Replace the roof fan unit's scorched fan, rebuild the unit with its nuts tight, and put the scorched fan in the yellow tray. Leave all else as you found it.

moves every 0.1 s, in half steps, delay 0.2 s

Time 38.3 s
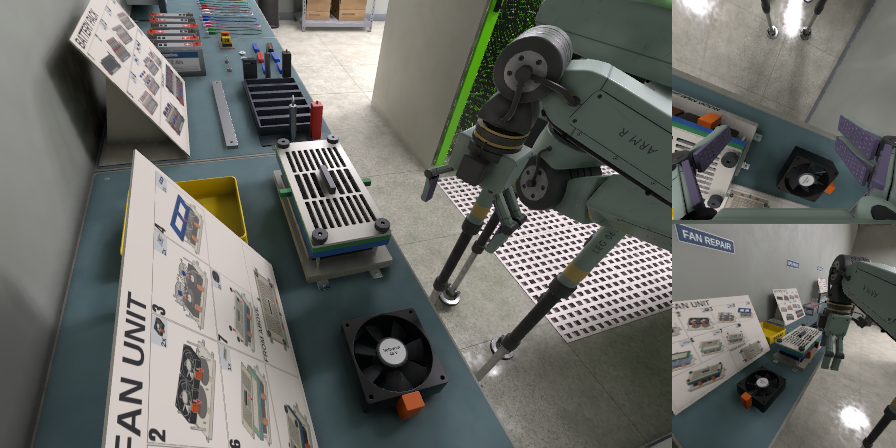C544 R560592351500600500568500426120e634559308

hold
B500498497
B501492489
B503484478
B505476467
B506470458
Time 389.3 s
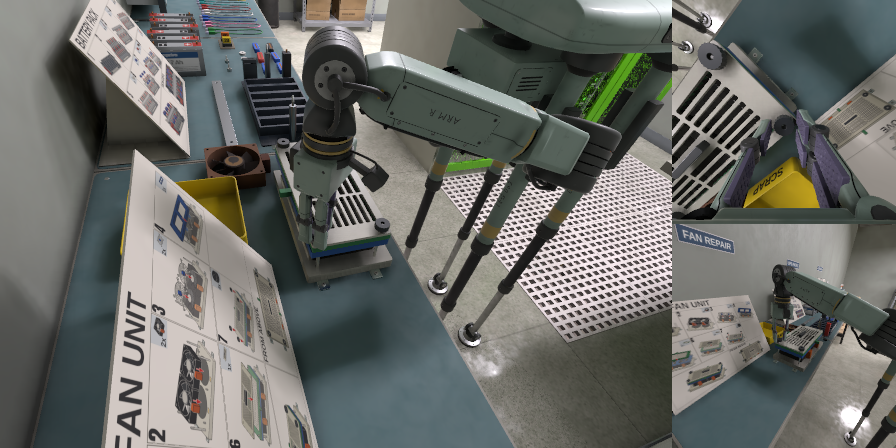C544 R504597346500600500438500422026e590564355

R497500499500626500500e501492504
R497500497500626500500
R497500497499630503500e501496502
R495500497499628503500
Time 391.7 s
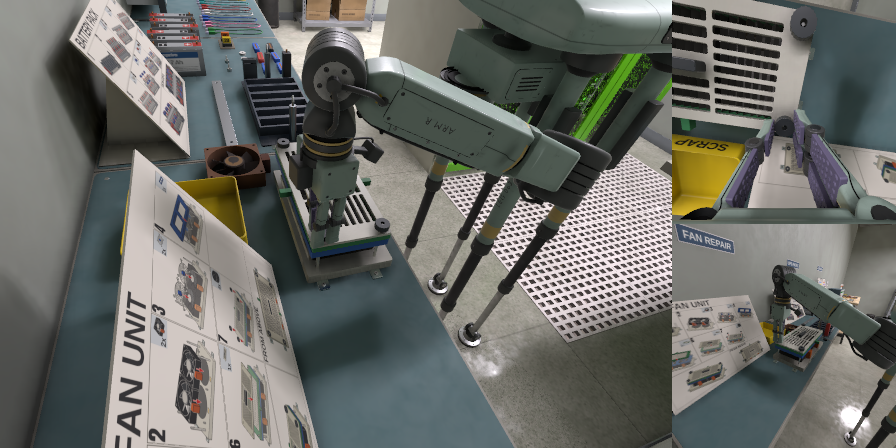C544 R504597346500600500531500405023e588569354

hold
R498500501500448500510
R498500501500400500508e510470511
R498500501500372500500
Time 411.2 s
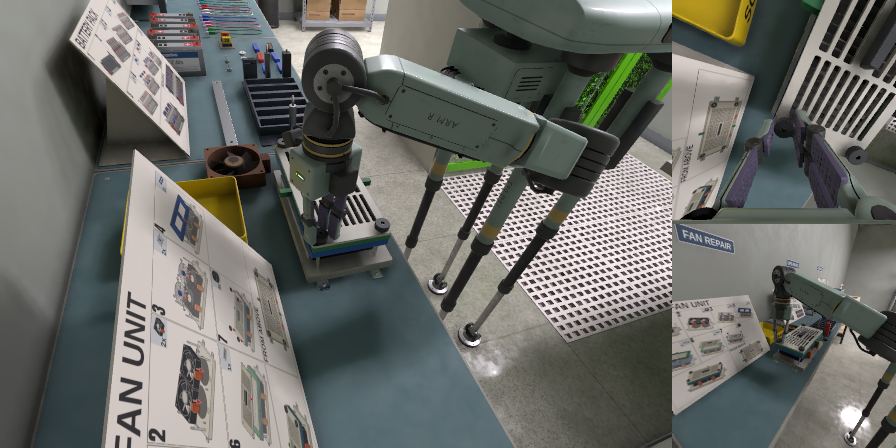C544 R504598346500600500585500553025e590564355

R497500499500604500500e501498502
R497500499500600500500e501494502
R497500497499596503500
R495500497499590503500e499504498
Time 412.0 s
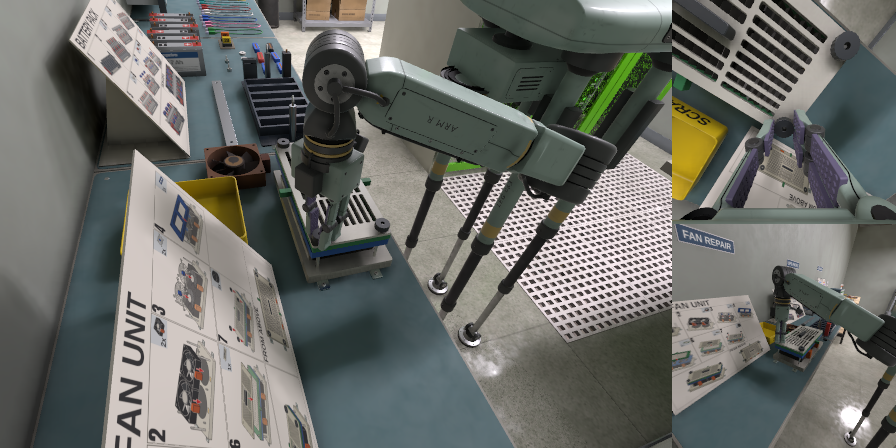C544 R505598346500600501575500433024e590564356

R496500499499502503500
hold
hold
R496500499501526502500
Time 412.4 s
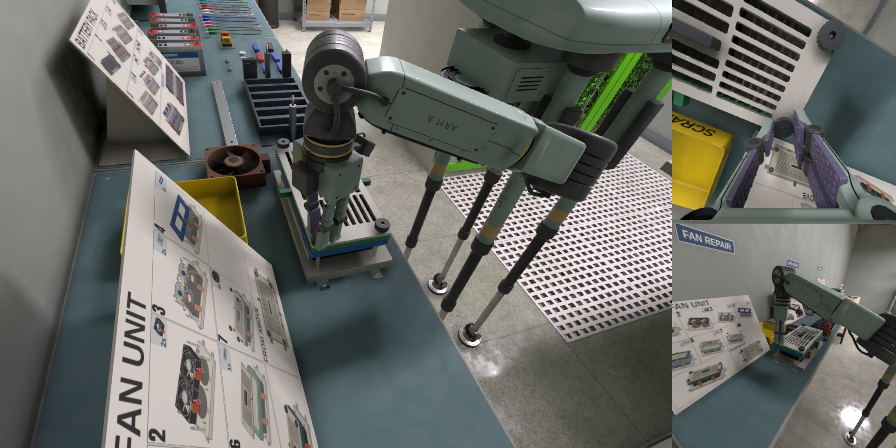C544 R505598346500600500569500427023e590564355

R496500499500552500500
R496500499500566500500
R496500499501562502500
R496500499499542503500
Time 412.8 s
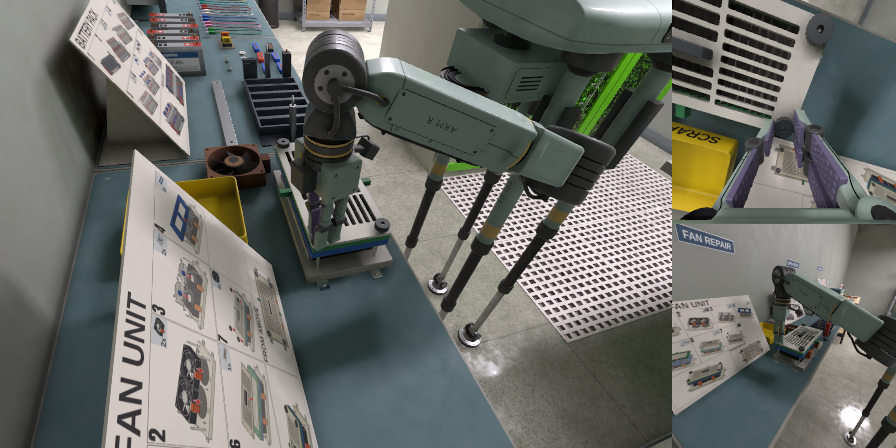C544 R505598346501600500551500414023e589566354

hold
hold
R496500501501502502500
hold
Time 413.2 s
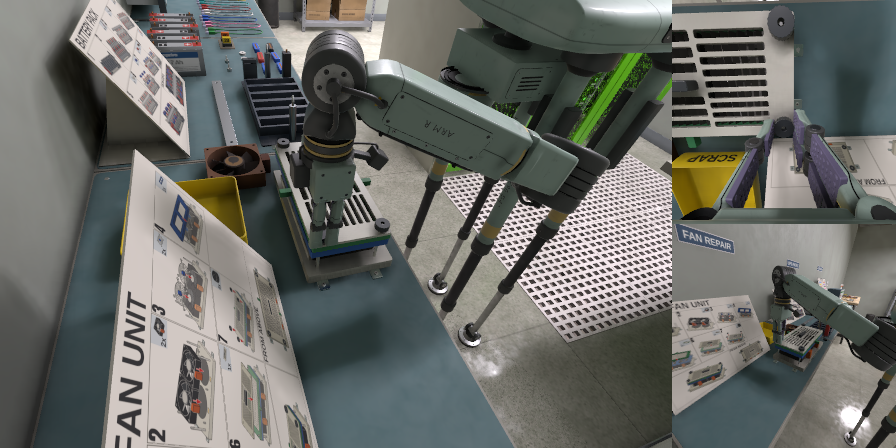C544 R505598346501600500529500404023e589568354

R500500500500500500500
hold
hold
hold
R498500501500500500518
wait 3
R500500500
hold
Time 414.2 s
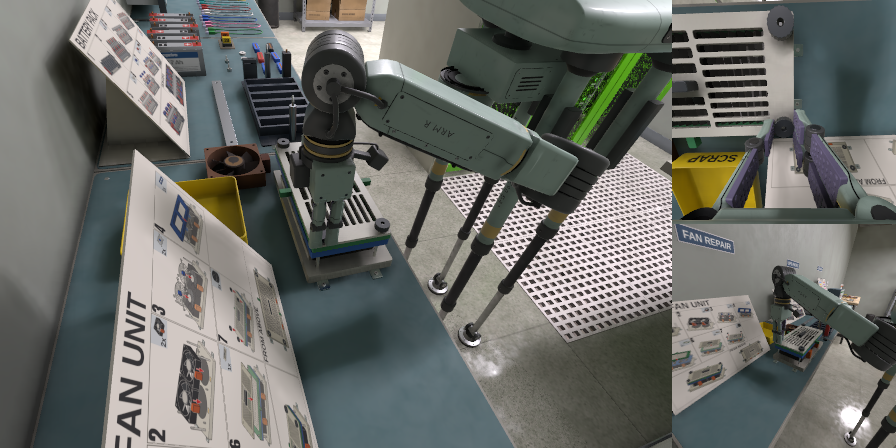C544 R505598346501600500529500404023e589568354

hold
hold
R500498500500498500500
R499478503501484502500
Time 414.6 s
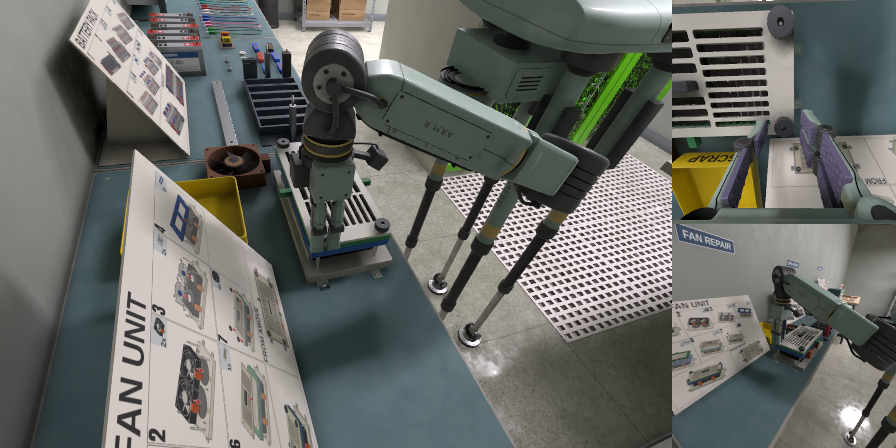C544 R505598346501600500529500404042e589568354

R497448509501464502500
R499422534500440500500
R500408563500420500500e492432528
R504418594500408500500e489454518
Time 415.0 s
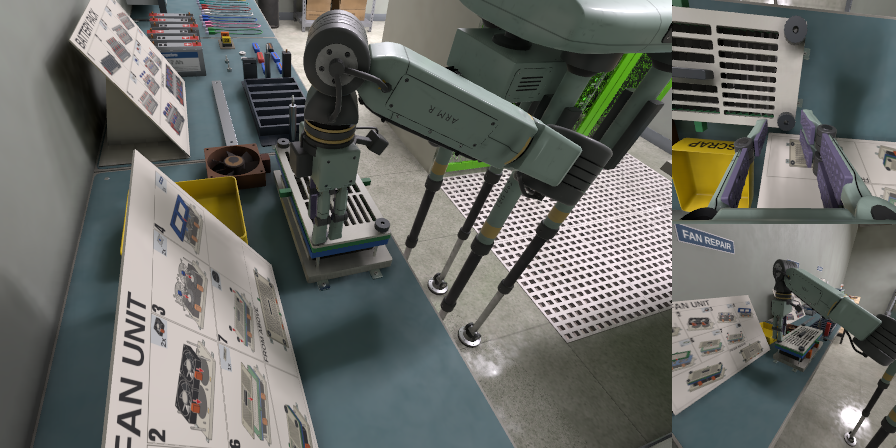C544 R504589349500600500550500414042e588562356

R506440614500404500500e484480508
R505468625502406499500e480494502
R505482631502404499500e478490505
R506494633502404499500e477486506
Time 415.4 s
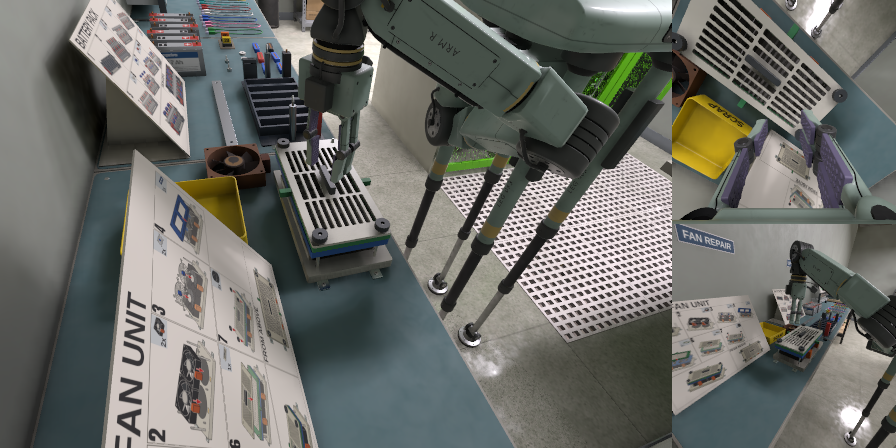C544 R505576370500600499592500462042e586555359

R506502633502406499500e470488504
R505512631502408499500e464488506
R506518633502406499500e461482511
R506528633502404499500e461474515
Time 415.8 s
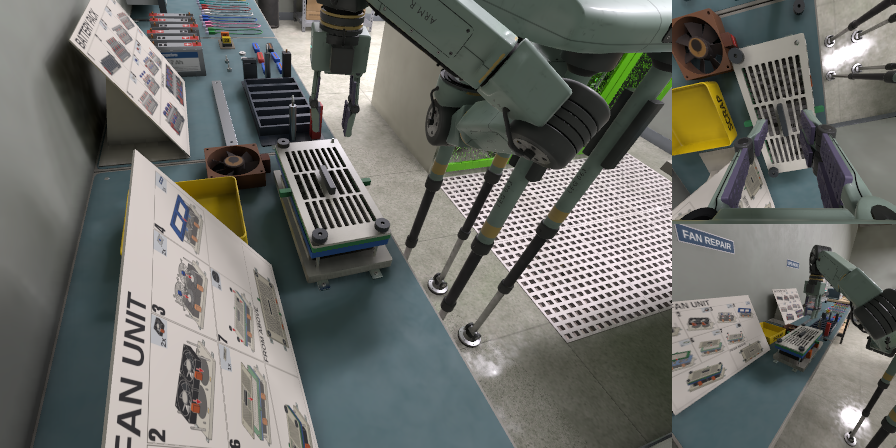C544 R506576397500600499596500527042e580552360

R507538628503404501500e452482514
R505552618503406501500e439500506
R504568614504404501500e423514502
R503586598504406501500e419530497
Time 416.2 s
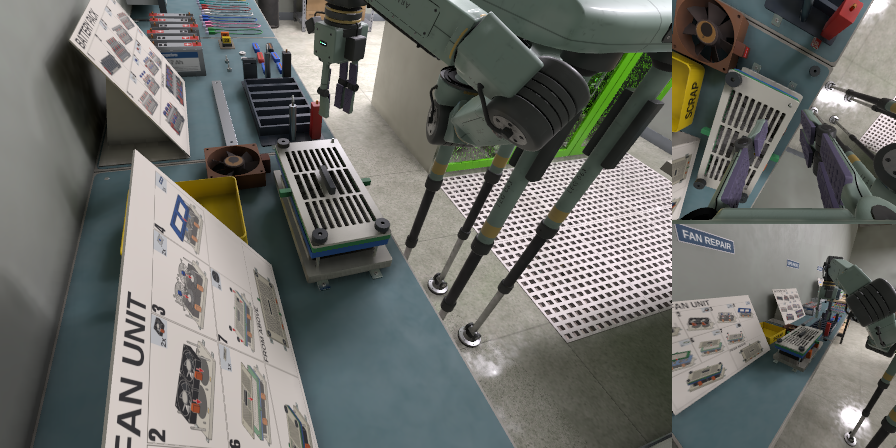C544 R508583422500600498559501581042e570548363

R504600581502408499500e418544493
R503598554503420501500e435548494
R501590534503432501500e450552489
R501574516503446501500e472540490
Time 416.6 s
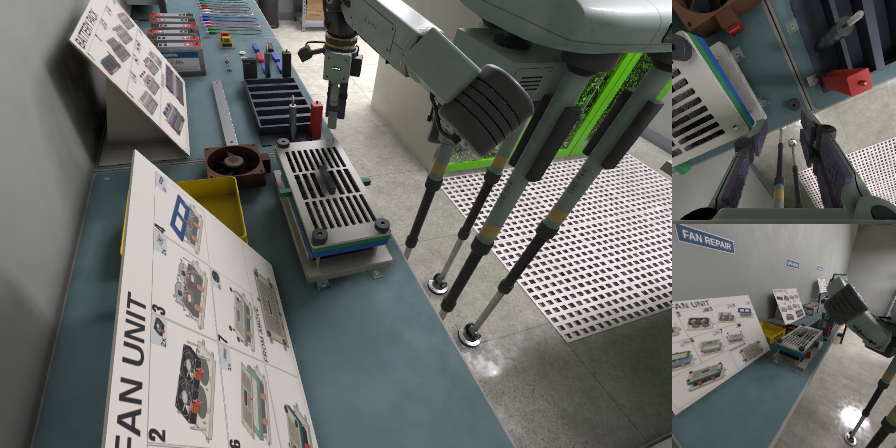C544 R508601439500600499499501600042e554554363

R501560508502456499500e482532491
R501538504502474499500e487530492
R501526502501488502500e485532492
R498512501e490520495
